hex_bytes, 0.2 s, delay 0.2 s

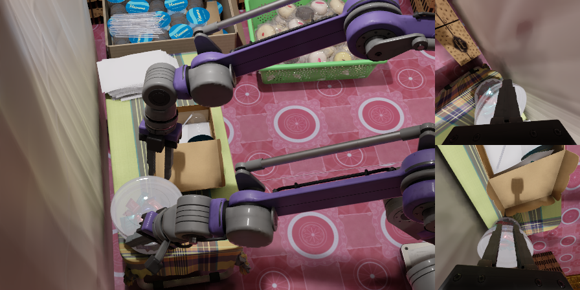R -111 1276 814, -6 98 -20, 96 0 -27, 24. L -158 1275 647, -55 81 22, -79 -58 17, 0. Camera 1619, 1 82 57, 100 -1 0

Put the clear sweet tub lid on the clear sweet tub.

80C7FC835800800800B2F8047E1832800800800FFF
